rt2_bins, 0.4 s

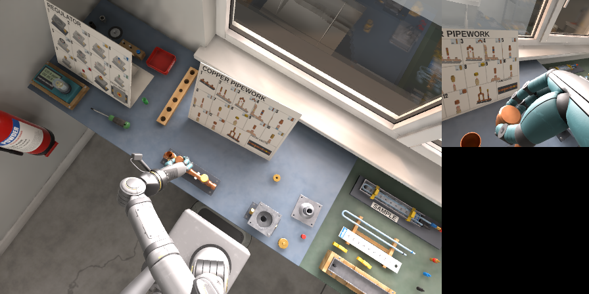R 301 282 318, 36 28 -89, 63 -78 1, 22, tips 13 22 104, 17 57 105, 3 56 105. Base. Camera 265 112 1176, 17 9 -98, 55 -83 2

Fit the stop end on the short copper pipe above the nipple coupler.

0 123 137 129 128 130 118 232 128 128 128 128 128 128 128 128 128 128 128 128
